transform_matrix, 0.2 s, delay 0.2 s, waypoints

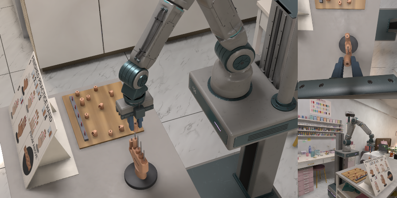R 469 111 257, 1 0 -100, -100 -9 -1, 18. Base. Camera 796 1143 1470, -24 -66 -71, -93 36 -1
matrix: 0.086 -0.996 0.009 0.469 -0.996 -0.086 -0.004 0.111 0.005 -0.008 -1.000 0.257; gripper: 0.018
base: 0.000 0.000 0.000

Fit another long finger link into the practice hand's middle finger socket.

matrix: 0.081 -0.997 0.007 0.464 -0.997 -0.081 0.000 0.121 0.000 -0.007 -1.000 0.257; gripper: 0.008
